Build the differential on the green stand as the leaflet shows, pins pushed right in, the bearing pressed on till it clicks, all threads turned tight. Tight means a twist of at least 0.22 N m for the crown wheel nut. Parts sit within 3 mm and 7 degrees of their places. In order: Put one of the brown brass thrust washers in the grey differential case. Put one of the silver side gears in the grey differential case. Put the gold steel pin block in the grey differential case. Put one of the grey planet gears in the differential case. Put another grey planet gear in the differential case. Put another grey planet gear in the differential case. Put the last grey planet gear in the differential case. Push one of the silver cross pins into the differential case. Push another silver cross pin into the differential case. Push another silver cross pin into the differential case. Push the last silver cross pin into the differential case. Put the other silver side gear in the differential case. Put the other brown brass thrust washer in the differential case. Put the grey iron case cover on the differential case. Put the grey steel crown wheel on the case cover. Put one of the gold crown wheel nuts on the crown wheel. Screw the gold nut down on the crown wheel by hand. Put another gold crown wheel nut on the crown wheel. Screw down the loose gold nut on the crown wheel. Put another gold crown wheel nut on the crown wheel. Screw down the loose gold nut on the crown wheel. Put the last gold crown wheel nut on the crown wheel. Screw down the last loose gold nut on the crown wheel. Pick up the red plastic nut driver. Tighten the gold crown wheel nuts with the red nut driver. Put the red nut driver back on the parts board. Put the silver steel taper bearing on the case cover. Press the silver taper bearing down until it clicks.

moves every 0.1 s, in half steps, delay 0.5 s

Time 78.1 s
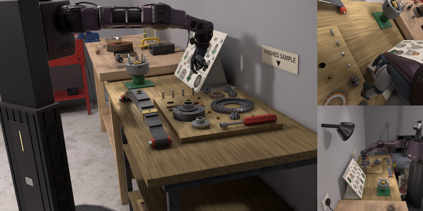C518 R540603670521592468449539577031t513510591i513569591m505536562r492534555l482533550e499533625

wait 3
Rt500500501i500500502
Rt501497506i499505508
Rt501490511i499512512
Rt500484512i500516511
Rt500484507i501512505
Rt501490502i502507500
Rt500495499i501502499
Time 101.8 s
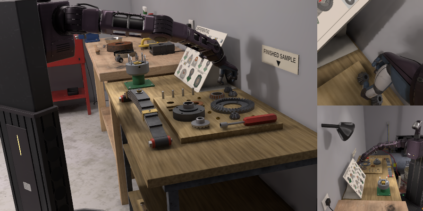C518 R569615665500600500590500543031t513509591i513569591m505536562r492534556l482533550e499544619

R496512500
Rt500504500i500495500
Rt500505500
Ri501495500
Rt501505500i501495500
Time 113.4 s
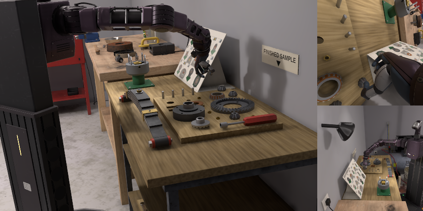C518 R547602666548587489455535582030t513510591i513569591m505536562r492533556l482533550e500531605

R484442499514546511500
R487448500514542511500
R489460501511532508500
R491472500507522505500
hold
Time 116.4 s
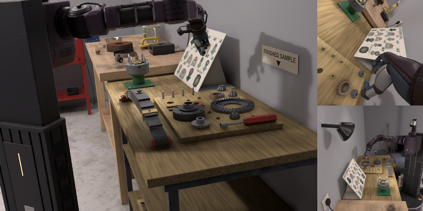C518 R541578654527596489498512599030t513510591i513569591m505536562r492533556l482533550e511523574

R497510499e500512500
R497526499e500528500
R498542501e500544500
R498552501e500550500
R498556501e500552500
R497554499e500550500
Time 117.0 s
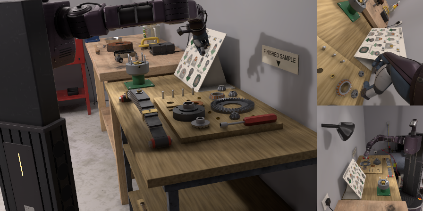C518 R541579654527596489498512599030t513510591i513569591m505536562r492533556l482533550e511523574

R497544499e500548500
R496532500e499544498
Re500524500
hold
hold
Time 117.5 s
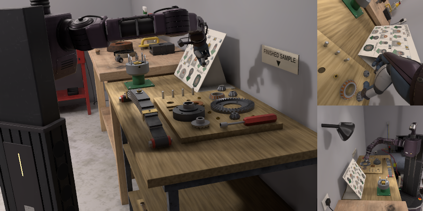C518 R541593654527596489498513599030t513510591i513569591m505536562r492533556l482533550e511535574

hold
hold
R507506505503508501500
R516512515504518505500
R527520525508530507500
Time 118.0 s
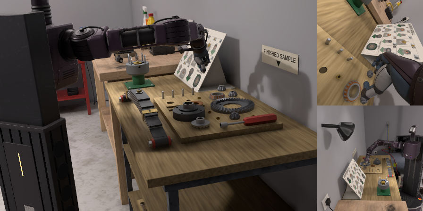C518 R541597654527596489497512599030t513510591i513569591m505536562r492533556l482533550e511541574

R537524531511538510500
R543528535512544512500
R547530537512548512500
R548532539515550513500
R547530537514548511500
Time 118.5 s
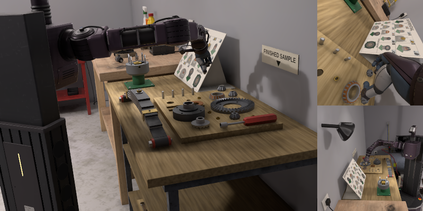C518 R544599656523597489509510599030t513510591i513569591m505536562r492533556l482533550e511541577

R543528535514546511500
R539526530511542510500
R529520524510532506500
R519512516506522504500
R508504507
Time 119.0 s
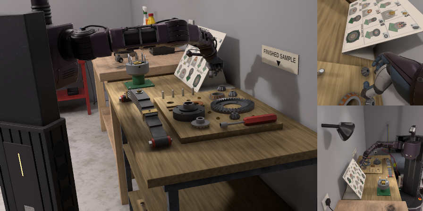C518 R556607666507600494548502588030t513510591i513569591m505536562r492533556l482533550e511545592

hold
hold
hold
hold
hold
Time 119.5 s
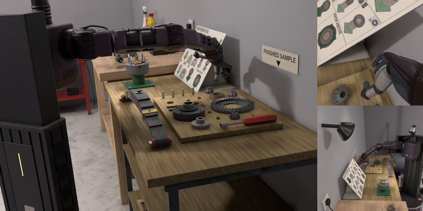C518 R563612672500600500568500573030t513510591i513569591m505536562r492533556l482533550e509550602

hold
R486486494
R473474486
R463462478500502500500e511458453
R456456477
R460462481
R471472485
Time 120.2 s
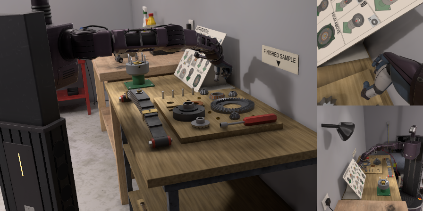C518 R563611672500600500568500574030t513510591i513569591m505536562r492533556l482533550e509549602

R485486492
hold
hold
hold
hold
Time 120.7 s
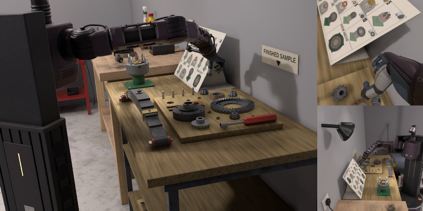C518 R554603667501600500568500573030t513510591i513569591m505536562r492533556l482533550e511541592

R497494499
R497484499e499486498
R497468499e501472497
R496452500e501458497
R496442500e501450497
R497446499e499450498
R497450499e499454498
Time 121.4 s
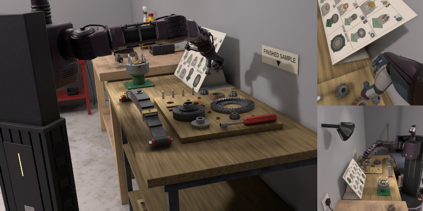C518 R554601667500600500568500573030t513510591i513569591m505536562r492533556l482533550e511540590

R497460499e500462500
R497462499e502464499
R497460499e500462500
R497460499e500462500
R496464502e500466500
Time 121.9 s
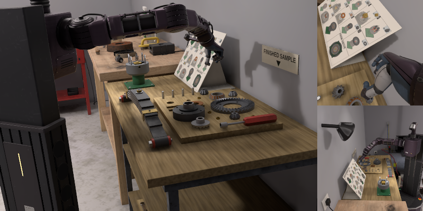C518 R553590667500600500568500573030t513510591i513569591m505536562r492533556l482533550e511530590

R496476500e501470502
Re501484502
R497498499
hold
hold
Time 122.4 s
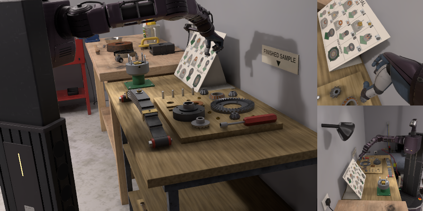C518 R553579667500600500568500573030t513510591i513569591m505536562r492533556l482533550e511518590

hold
R492514497
R488532493
R481556489
R476572487
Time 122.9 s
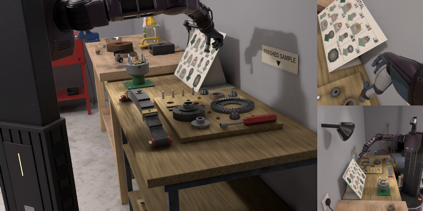C518 R553577667500600500568500573030t513510591i513569591m505536562r492533556l482533550e511516590

R472588487502500499500
R469592486
R469588486
R474578488
R480558490500502500500
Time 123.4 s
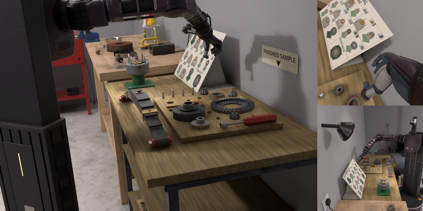C518 R550588665500600499568500573030t513510591i513569591m505536562r492533556l482533550e511520589

R486538494
R492516497
R496504500
hold
R497498499
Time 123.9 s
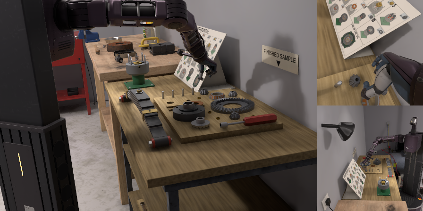C518 R544609662500600500569500573030t512510591i513569591m505536562r492533556l482533550e511529590

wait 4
R494516501
R491532500
R489538501
R493534499
R494528501
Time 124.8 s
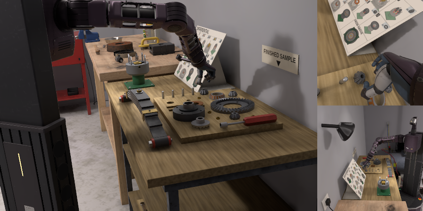C518 R543611662500600500569500572030t513510591i513569591m505536562r492533556l482533550e511530591

R497524499
R497522499500500500500
R497520499
R497514499
Rt501503500i501495500
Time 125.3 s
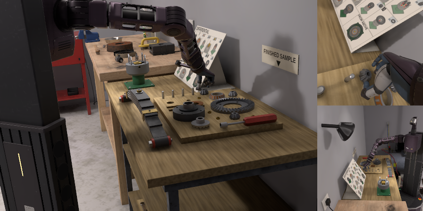C518 R542619662500600500569500572030t513510591i513569591m505536562r492533556l482533550e510535593

Rt501505500
hold
Rt500505500i500495500
Rt500502500i500495500
Rt500498500i500495500
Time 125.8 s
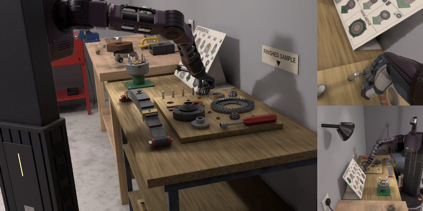C518 R542623662501600501569499572030t513510591i513569591m505537560r492533556l482533550e509537595

Ri501495500
Rt500503499i500497499m500500502
Ri500497499m500500501r500500498l500500499
Rt500506499i500496499m500501500l500500498
Ri501495499r500500498
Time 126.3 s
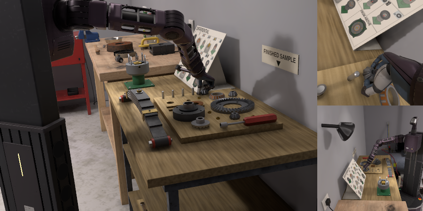C518 R542623662501600501569499572022t513514591i514561591m505537559r492533556l482533550e509537595

Rr500500498l500500498
Ri501494498m500499500l500501498
Rt501504499i501493498m500499499r500501498
hold
Rt501506498i501492497m500500499r500501498l500500499
hold
Rt500507498i501490497m500500499r500500498l500501498
hold
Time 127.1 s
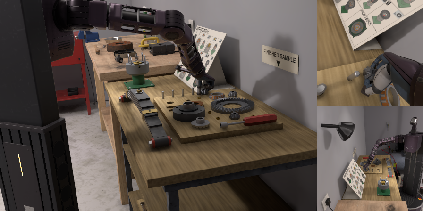C518 R542623662500600501569499572021t513515591i514560591m505537557r492534552l482534546e509537595

Rt500508498i502489496m500500498r499501498
hold
R502504499498498501500
R510500497498496501500t501509498m500500499r500501498l500500499
R522498494500492500500
R529498491501488502500
R525500492505490506500t499508498i501490497m500500499l500500499e497494512
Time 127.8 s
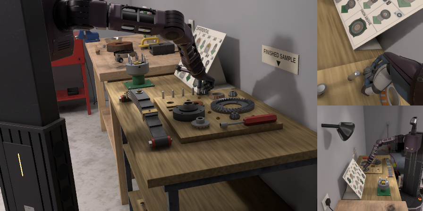C518 R542623662500600501569499572021t513516590i514561591m505538555r492535549l482535544e509538595

R516498497510494511500t499506498i501491497e498510501
R510500497514496515500t499504499i501494499e498532481
R505500497518498523500
R501500497523500529500t499505498i501493498
R498500496525500530500t499506498i501491497
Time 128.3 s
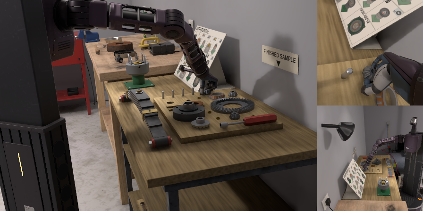C518 R547623661498600500564501577021t514516591i514560591m505538553r491536547l481535543e509536597

R496498497525500528500t500507498
R496498500521498525500t500508498i502489496
R495494503t500507498i502490497
R493488503495500494500t500506498i502491497
R491484504482500477500t500504498i501492497
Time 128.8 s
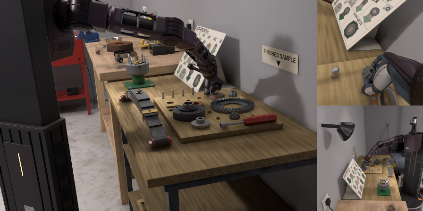C518 R549623661480597515563501578021t514516591i514561591m505538552r491536547l481535543e507547592

R490486503477500471500i500494498
R491488504477500471500t499503498
R491490504477500471500t500504499i501493498
R492492502477500471500t500506498i502491497
R493494499475500472500t499504498i501492497
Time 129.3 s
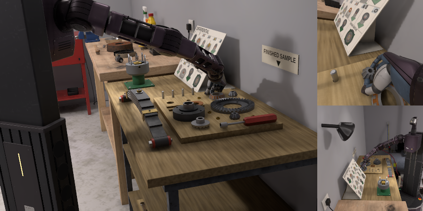C518 R548622661471593522562501578021t513516591i515560592m505538552r491536547l481535543e507548591

R493494499477500471500t500506498i501491497
R494494501477500471500t500507497i501490496
R496496500476500469500t500508497i502489496
R495496503476500469500t500509497i502489495
R495496503476500469500
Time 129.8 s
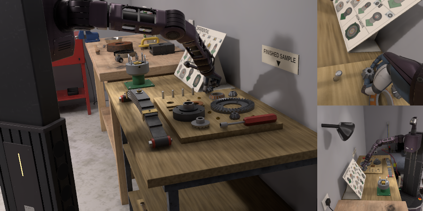C518 R548620662496600502562500579020t513516591i514560592m505538552r491536547l481535543e509534597

R495498503476500469500
R496498500476500469500
R495498503476500469500
R495498503476500469500e484520532
R496500500475500470500
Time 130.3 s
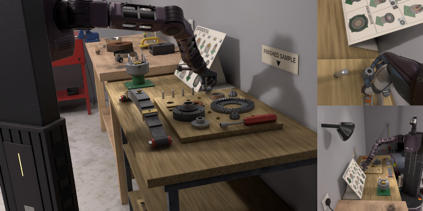C518 R548619661522596482562500578020t513516591i514560592m505538552r491536547l481535543e508534601

R496500500475500470500
R496500500476500469500
R496498500477500471500
R497498499479500475500
R496498500484500481500
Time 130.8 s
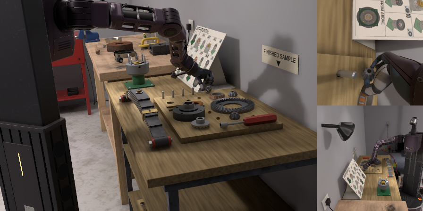C518 R548618661547580463562500578020t513516591i514560592m505538552r491536547l481535543e505538609

R496498500492500488500
R497498499
hold
hold
R495502503i502490496
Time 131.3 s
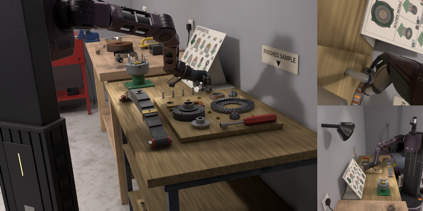C518 R548618661564558449562501578020t513516591i514560592m505538552r491536547l481535543e499543618

R491504504t500507497i501491497
R489504505i501492497
R487504506t500506497
R488506508i501493497
R490504507t500504498i501494498
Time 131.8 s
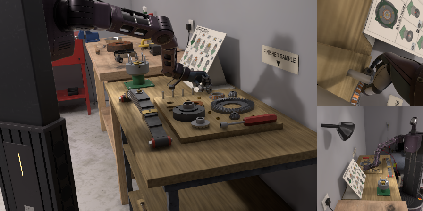C518 R548618661566554448562500578020t513516591i514560592m505538552r491536547l481535543e498544619

R493502503t500501500i500498500
Rt500499500i500501500
Rt500496500i500503500
Rt499494500i499507500
Rt499494500i499508499m500499504r500500501l500500501
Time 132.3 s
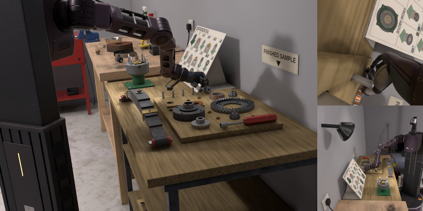C518 R546619663566554448562500578020t513516591i514560592m505538552r491536547l481535543e497546620

Rt500496500m500500505r500498505l501498505
Rm500500506r500499504l501499503
Rm500500505r500499506l501499505
Rm500500504r500499504
Rm500499504r500499504l500499503
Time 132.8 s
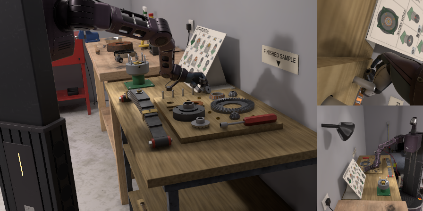C518 R546620663566554448562500578026t512512591i514564592m505538552r491536547l481535543e496546621

Rr500500502l500500501
Rr500500501l500500501
R496496500
R489484505
R483468510
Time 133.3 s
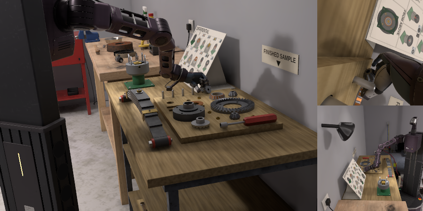C518 R546620663566554448562500578031t513509591i513569591m505537560r492534554l482533548e496546621

R478456515503500501500
R484454512507504501500
R506460495520514499500
R529470477533526500500
R545476465543532502500
R552480461547532500500
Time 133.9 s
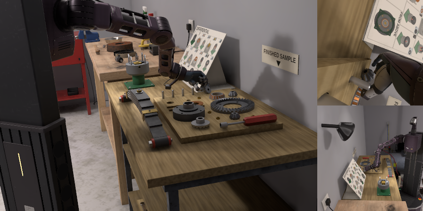C518 R544616665566555448562500579031t513509591i513569591m505536562r492534555l482533550e498542620

R553480459548532499500
R552480460548534499500
R552478460548534499500e517490461
R552480460547534500500
R551480458547532502500
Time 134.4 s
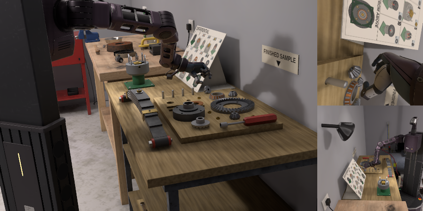C518 R547608662557566451573485566031t513509591i513569591m505536562r492534555l482533550e502539615

R551482458547532500500
R549482459547532500500
R544482463542530500500
R534486473533522500500
R522490481521516499500
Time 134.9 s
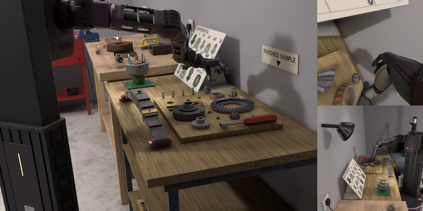C518 R563604652544585471589463526031t513509591i513569591m505536562r492534555l482533550e507537602

R510494489511508499500
hold
hold
hold
hold
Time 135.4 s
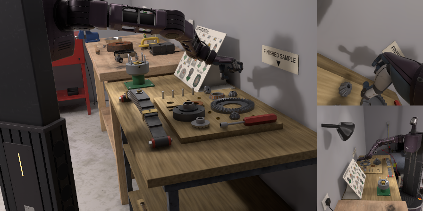C518 R574600644539592492591460490031t513509591i513569591m505536562r492534555l482533550e509537595

hold
B502504498
B506510494
B511517488
B515524483
B519531479
B523538476
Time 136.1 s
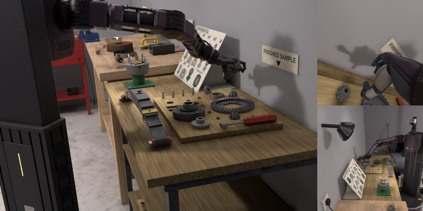C518 R575600643539592494591461486031t513509591i513569591m505536562r492534555l482533550e509537595

B527544472
B530548468
B533552465
B535556462
B538559460
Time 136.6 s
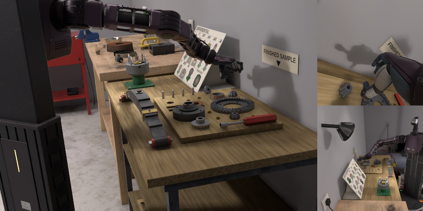C518 R572600644539592492590461482031t513509591i513569591m505536562r492534555l482533550e504537598

B539561459
B540562458
B540563458
B540563458
B540562458
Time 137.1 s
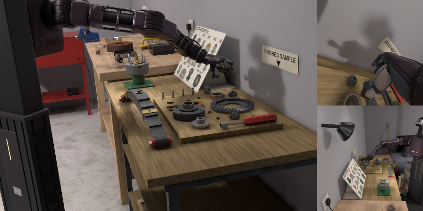C518 R561600648537592487587461471031t513509591i513569591m505536562r492534555l482533550e486537614

B538559460
B536556462
B533553465
B531548468
B527543471
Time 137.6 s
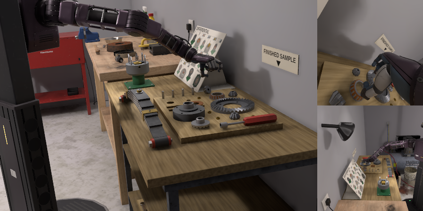C518 R550600656535592482582461458031t513509591i513569591m505536562r492534555l482533550e471537633

B523538474
B519532478
B515525484
B511518489
B507511493
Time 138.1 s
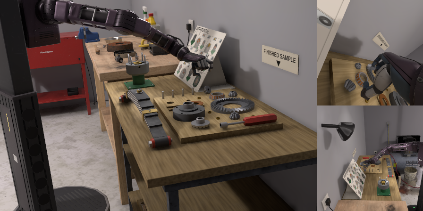C518 R543600662533592478576460449031t513509591i513569591m505536562r492534555l482533550e463537647

hold
hold
hold
hold
hold
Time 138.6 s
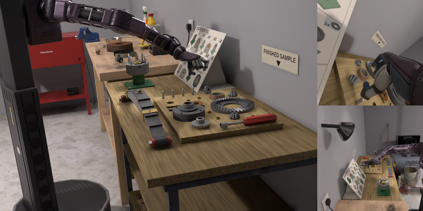C518 R539600667531592476572460443031t513509591i513569591m505536562r492534555l482533550e458537657

hold
hold
hold
hold
hold
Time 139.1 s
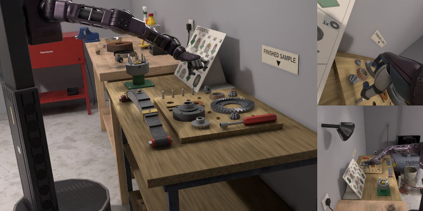C518 R539600666531592475572461443031t513509591i513569591m505536562r492534555l482533550e457537658

hold
Rt500500501i499501502
Rt501497506i499505508
Rt501491511i499512512
Rt500484512i500515511
Rt501483507i501512506
Rt500490502i501508501
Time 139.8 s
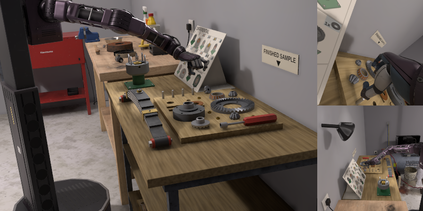C518 R539600667531592475572461443031t513509591i513569591m505536562r492534555l482533550e457537658

Rt499495499
hold
hold
Rt500511501i500488501
Rt500511501
